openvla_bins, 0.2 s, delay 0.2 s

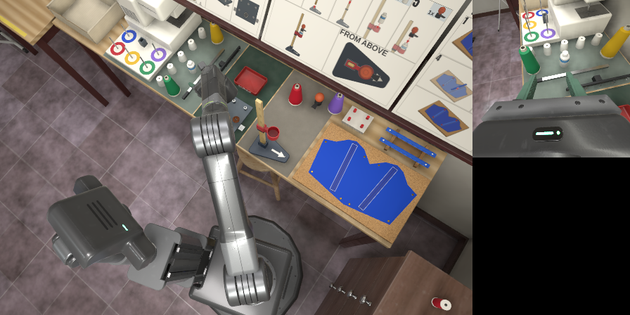R -154 -312 1300, -50 -36 79, 71 -70 13, 60. Base. Camera 1255, -11 -30 -95

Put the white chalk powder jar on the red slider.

124 109 145 128 125 125 138 128 128 128
